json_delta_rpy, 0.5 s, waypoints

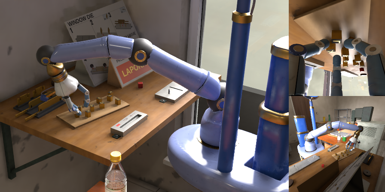R 501 286 45, -19 -38 -90, 57 -79 21, 33, tips 0 -25 147, 21 12 147, -21 12 147. Base. Camera -690 1370 911, 56 -69 -45, -77 -64 2

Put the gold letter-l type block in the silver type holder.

{"arm": {"position": {"x": 0.3, "y": 0.4, "z": -10.6}, "rotation": {"roll": 0.1, "pitch": -0.1, "yaw": 0.0}, "thumb": {"thumb_x": 0.0, "thumb_y": -0.2, "thumb_z": 0.0}, "index": {"index_x": -0.3, "index_y": -0.1, "index_z": -0.2}, "middle": {"middle_x": -0.2, "middle_y": 0.3, "middle_z": 0.1}}}
